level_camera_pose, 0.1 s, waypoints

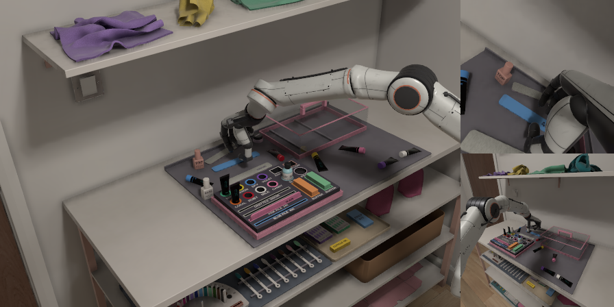R -19 898 1444, 0 100 -1, -53 1 85, 24, tips 23 35 154, 24 98 156, 9 62 106, -14 57 94, -30 55 85. Base. Camera 931, -2 52 85, 100 5 0
R495725611500600499447501585024t500500500i500500500m500500500r500500500l500500500 B500500500

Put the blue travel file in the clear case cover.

R495732611499600500447500585024 B499499500
